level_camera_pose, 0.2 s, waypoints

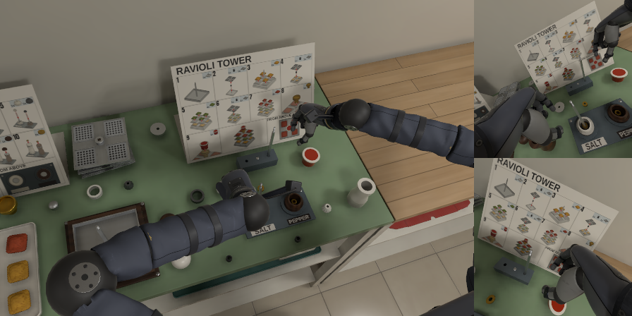R 232 870 616, -25 96 -12, -28 5 96, 22, tips 15 20 125, 15 70 126, 6 44 74, -10 40 66, -22 39 60. L 81 849 409, 18 98 11, 40 2 -92, 19, tips 15 -23 124, 16 -71 126, 7 -44 74, -10 -40 66, -22 -39 59. Base. Camera 1015, 6 85 52, 100 -7 0
R558717404475596488472505596022t500500500i500500500m500500500r500500500l500500500 L520712352518598511540502408019t500500500i500500500m500500500r500500500l500500500 B500500500

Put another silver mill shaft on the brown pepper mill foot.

R551722407479597487468506595010t500510499i501492498m500500499r500500499 L520712352518598511539502408019
